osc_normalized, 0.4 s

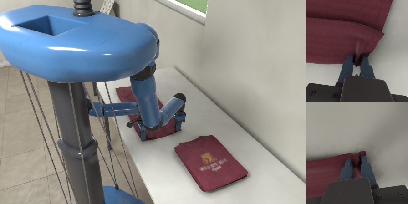R 494 -220 17, 1 -1 -100, -61 -79 0, 20. L 302 -75 17, 0 -1 -100, -61 -79 1, 19. Base. Camera -647 -686 1050, 72 41 -56, 50 -86 2

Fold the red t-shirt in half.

[0.012, 0.022, -0.001, -0.008, -0.001, 0.000, 0.80, 0.014, 0.022, 0.000, 0.013, -0.010, 0.000, 0.79, 0.000, 0.000, 0.000]
